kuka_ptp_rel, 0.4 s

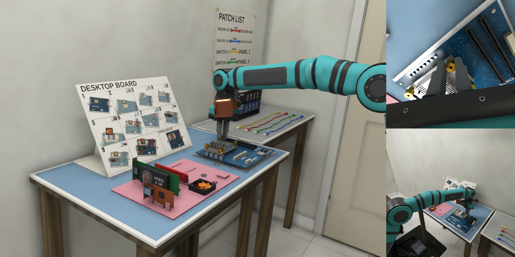R joints 14 29 71 0 79 -167, 915 -215 853, 0 -1 -100, -45 -89 1, 15. Base. Camera 331 849 1225, 54 -79 -28, -82 -57 6

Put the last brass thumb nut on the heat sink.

PTP_REL {A1 0.02, A2 -0.02, A3 0.17, A4 0.00, A5 -0.15, A6 -0.02}
GRIP(0.0)
